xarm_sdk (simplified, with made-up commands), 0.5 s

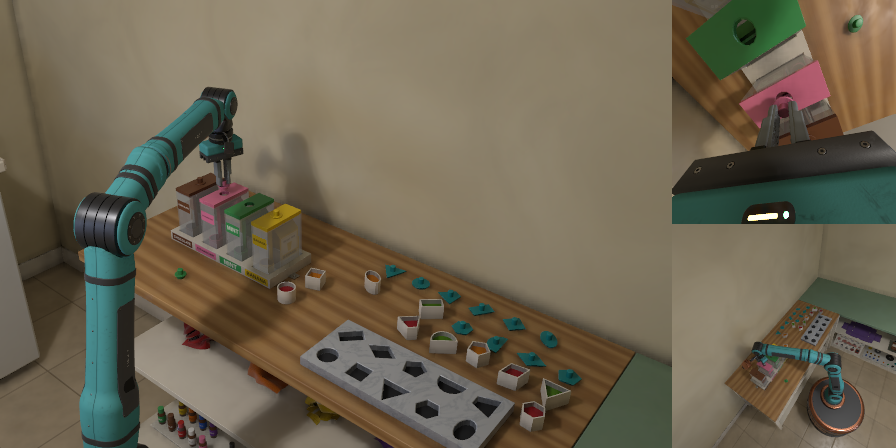R 556 467 212, 0 0 -100, -100 -9 0, 14. Base. Camera -104 -1220 1103, 45 74 -50, 86 -51 2
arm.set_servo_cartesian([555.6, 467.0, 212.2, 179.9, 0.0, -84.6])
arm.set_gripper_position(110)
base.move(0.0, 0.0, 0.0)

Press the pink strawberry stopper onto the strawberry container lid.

arm.set_servo_cartesian([555.1, 467.4, 204.3, 179.9, 0.1, -84.6])
arm.set_gripper_position(67)
base.move(0.1, 0.0, 0.0)
